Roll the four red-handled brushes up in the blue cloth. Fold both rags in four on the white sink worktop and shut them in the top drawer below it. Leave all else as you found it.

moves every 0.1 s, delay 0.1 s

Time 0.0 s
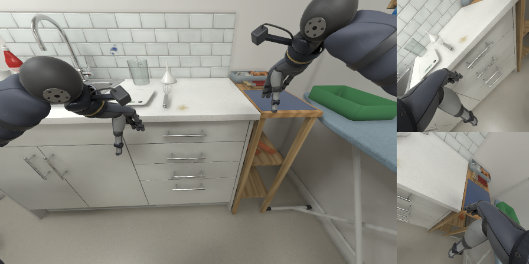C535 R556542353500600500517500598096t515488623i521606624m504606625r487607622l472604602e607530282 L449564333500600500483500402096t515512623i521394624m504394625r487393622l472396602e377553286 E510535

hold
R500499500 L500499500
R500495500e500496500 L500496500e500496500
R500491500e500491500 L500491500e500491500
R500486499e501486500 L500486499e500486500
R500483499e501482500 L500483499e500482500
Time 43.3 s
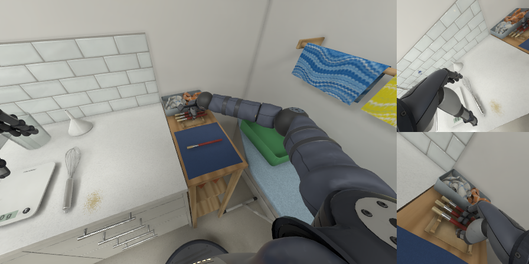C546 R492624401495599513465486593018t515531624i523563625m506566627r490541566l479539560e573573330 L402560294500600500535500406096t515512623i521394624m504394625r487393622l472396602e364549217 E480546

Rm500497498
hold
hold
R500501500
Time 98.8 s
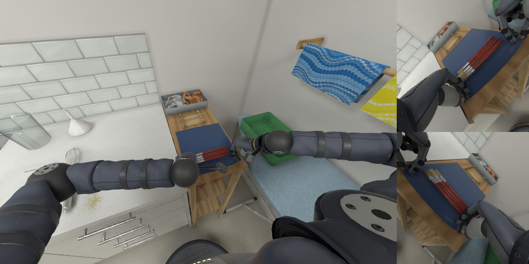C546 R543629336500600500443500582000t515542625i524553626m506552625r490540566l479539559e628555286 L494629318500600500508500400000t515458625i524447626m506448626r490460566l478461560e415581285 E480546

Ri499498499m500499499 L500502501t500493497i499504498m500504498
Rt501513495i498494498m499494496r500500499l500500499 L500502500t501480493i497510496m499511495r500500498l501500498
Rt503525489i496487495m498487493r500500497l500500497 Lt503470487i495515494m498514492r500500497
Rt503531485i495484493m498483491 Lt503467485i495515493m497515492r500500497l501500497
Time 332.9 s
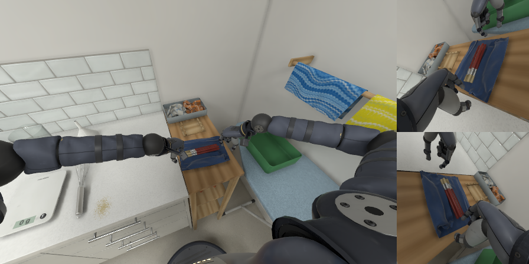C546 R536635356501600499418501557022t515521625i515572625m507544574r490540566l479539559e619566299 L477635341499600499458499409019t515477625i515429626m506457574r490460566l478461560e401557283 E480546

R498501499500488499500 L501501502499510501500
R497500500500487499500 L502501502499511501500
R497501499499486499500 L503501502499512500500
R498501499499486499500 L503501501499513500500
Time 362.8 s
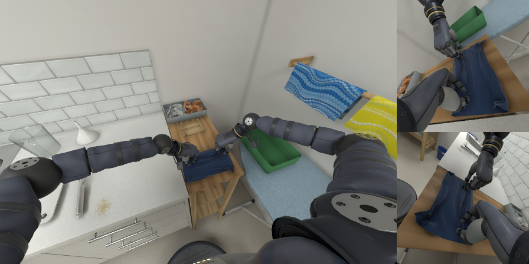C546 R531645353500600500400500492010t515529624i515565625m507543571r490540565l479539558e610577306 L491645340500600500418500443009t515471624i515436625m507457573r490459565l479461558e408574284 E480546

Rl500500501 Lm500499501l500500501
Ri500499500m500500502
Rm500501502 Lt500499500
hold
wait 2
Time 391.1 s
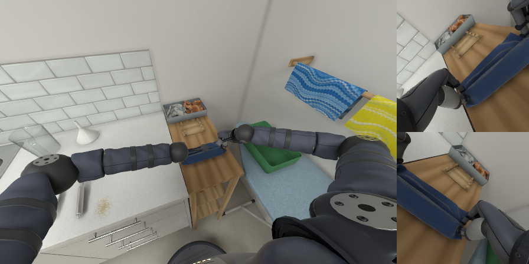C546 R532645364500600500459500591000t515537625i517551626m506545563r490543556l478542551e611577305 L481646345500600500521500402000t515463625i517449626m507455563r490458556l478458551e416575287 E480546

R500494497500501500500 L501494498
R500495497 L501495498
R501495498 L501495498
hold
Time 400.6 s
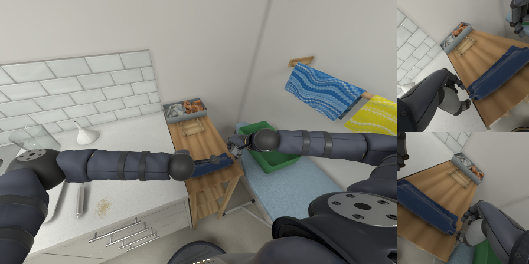C546 R538629344499600501460499592021t515522625i515572625m506544574r490540566l479539560e622564294 L486629324500600502520502402021t515478624i515427625m507457574r490459566l479461559e411569287 E480546

R483485520504501502500 L480485509504500501500
R482484522504501502500 L479483510504501501500
R482483523504502502500 L479482510505501501500e482485492
R480481525505503502500e483509520 L477481511505501501500e480484490
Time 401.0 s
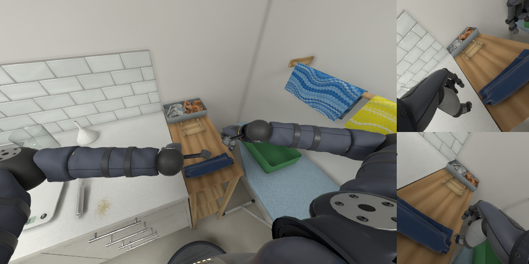C546 R532624352497600506462493592025t515519624i515575625m506544574r490540566l479539560e619568299 L479623328498600507519507402025t515481624i515425625m507457574r490459566l479461559e405565284 E480546

R478480527505503502500 L474480512505501501500e477485487
R476479529506502502500 L472479515506501500500e477486485
R474480530506502502500 L471480516507502499500
R472483532506501502500 L470482520507503497500
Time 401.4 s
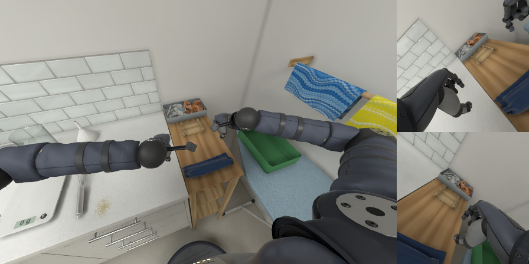C546 R521614366494599515466484593026t515519624i515575625m506544574r490540566l479539560e608573310 L467614334498599516517517403025t515481624i515425625m507457574r490459566l479461559e393557277 E480546

R470486533506500502500 L468484523507504495500
R469487534506500502500 L467485525507504493500
R469488535506500502500 L468486526507504493500e476497474
R469488534506500502500 L469487525507504493500e482497478
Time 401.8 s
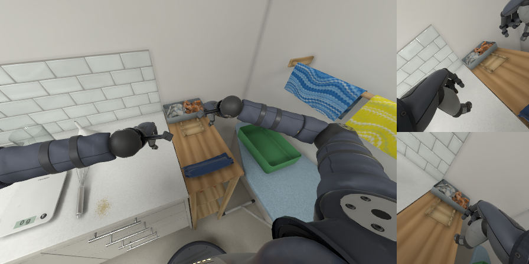C546 R510609378492597521467477592026t515519624i515575625m506544574r490540566l479539560e598576317 L455607343505597525513524404025t515481624i515425625m507457574r490459566l479461559e384557269 E480546

R470489532506500502500e470501517 L470487524506504493500
R472490530506500502500 L472488523506504494500
R474489529506501502500 L473488522506504494500
R476490527505501502500 L475490520506504494500
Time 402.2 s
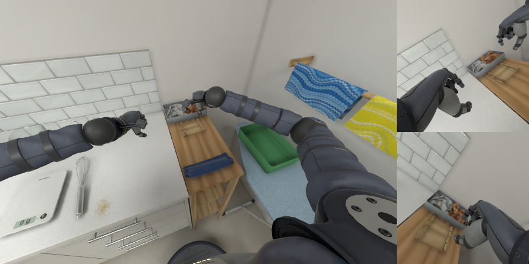C546 R495603395489595530468468589026t515519624i515575625m506544574r490540566l479539560e581578326 L441601355517592534510533406025t515481624i515425625m507457574r490459566l479461559e377556259 E480546

R477491525505500502500 L477490519506503495500
R479492523505500502500 L479491517505503496500
R481493521504500501500 L481492516504503496500
R483493520504500501500 L482492515504502496500
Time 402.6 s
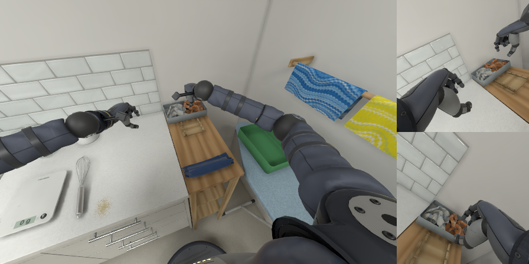C546 R486599405487592536469462587026t515519624i515575625m506544574r490540566l479539560e569577330 L432597364526588540507539408025t515481624i515425625m507457574r490459566l479461559e375555256 E480546

R484493518504500501500e481495505 L483493514504502496500e499493499
R490496511502500501500 L489495508
hold
hold
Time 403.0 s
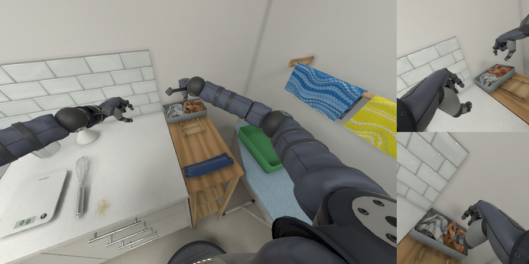C546 R480597412486591539469458586026t515519624i515575625m506544574r490540566l479539560e564576331 L426594368531585543507543410025t515481624i515425625m507457574r490459566l479461559e375553256 E480546

R501500499
hold
hold
R499502500 L499503500
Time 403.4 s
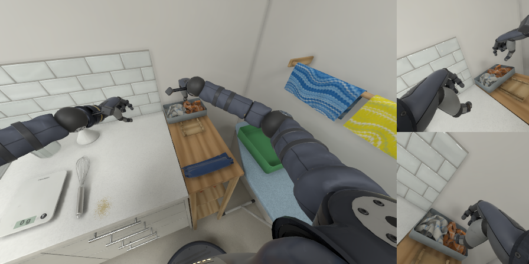C546 R480597412486591540470458585026t515519624i515575625m506544574r490540566l479539560e564576331 L426594368530585543507543410025t515481624i515425625m507457574r490459566l479461559e375553256 E480546

R500508499e501508500 L500509500e500510500
R501517499e501517500 L501516500e500518500
R501524500e501523500 L501523500e500523500
R500526501e500524499 L500526501e500525500
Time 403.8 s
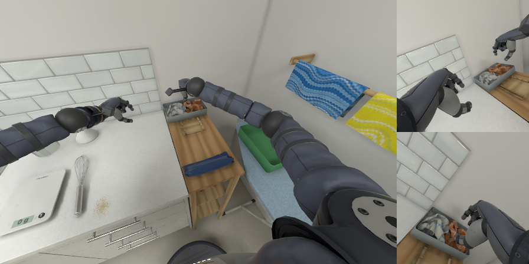C546 R480598412486591540470458585026t515519624i515575625m506544574r490540566l479539560e564576331 L426595368530585543507543410025t515481624i515425625m507457574r490459566l479461559e375554256 E480546

R500524501e500522499 L500524500e500523500
R500518500e500519500 L500518500e500519500
R500516499e500518501 L500516499e500518500
R500513499e500517501 L500513499e500515500
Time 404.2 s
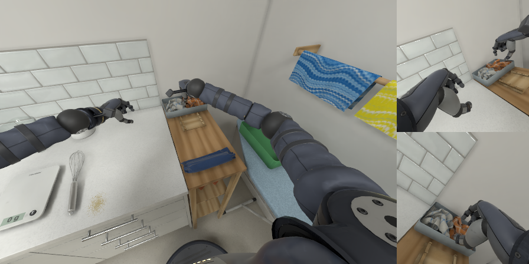C546 R480599412486591540470458585026t515519624i515575625m506544574r490540566l479539560e564577331 L426596368530585543507543410025t515481624i515425625m507457574r490459566l479461559e375555256 E480546

L500506500
hold
hold
hold
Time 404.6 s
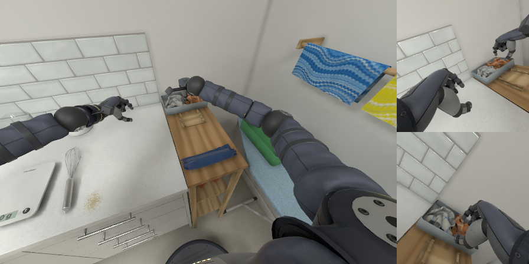C546 R480597412486591540470458585026t515519624i515575625m506544574r490540566l479539560e564576331 L426594368530585543507543410025t515481624i515425625m507457574r490459566l479461559e375553255 E480546

hold
B501500500
B510500500
B522500500
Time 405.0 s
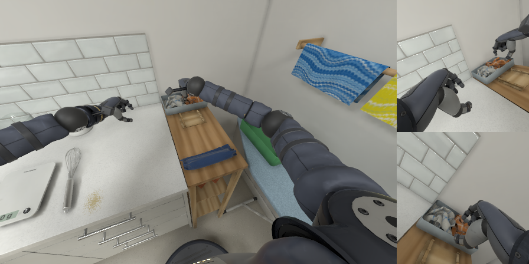C546 R480597412486591540470458585026t515519624i515575625m506544574r490540566l479539560e563576332 L426594368530585543507543410025t515481624i515425625m507457574r490459566l479461559e375554257 E480546

B528500500
B522500500
hold
hold
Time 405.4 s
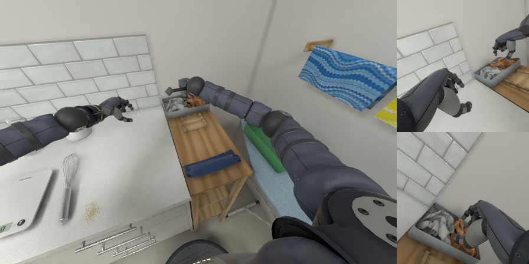C546 R480598411486591539470458586026t515519624i515575625m506544574r490540566l479539560e565576329 L426595368531585542507542410025t515481624i515425625m507457574r490459566l479461559e376553254 E480546

hold
hold
hold
hold
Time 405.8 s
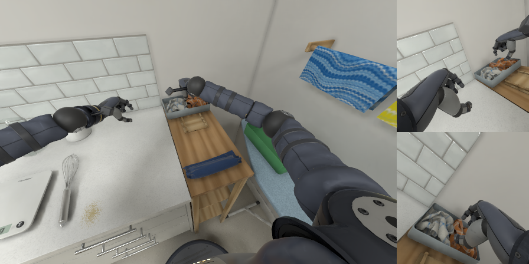C546 R480596411485590540470457585026t515519624i515575625m506544574r490540566l479539560e564576332 L426593368530585543507543410025t515481624i515425625m507457574r490459566l479461559e374554256 E480546

hold
hold
hold
hold
